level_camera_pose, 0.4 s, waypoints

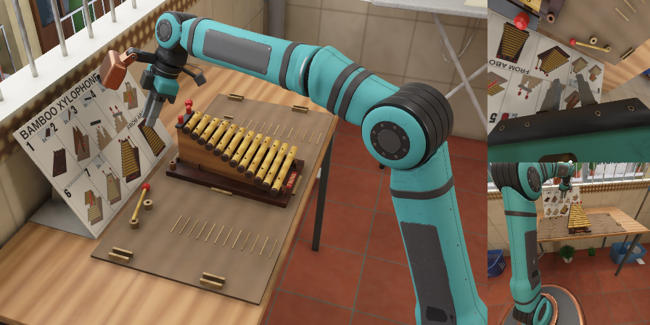R -226 654 1044, -38 92 -13, 37 3 -93, 29. Camera 1646, 0 60 80, 100 0 0
R443663511462592487537503407029

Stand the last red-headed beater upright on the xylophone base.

R440669501481586452593500463022
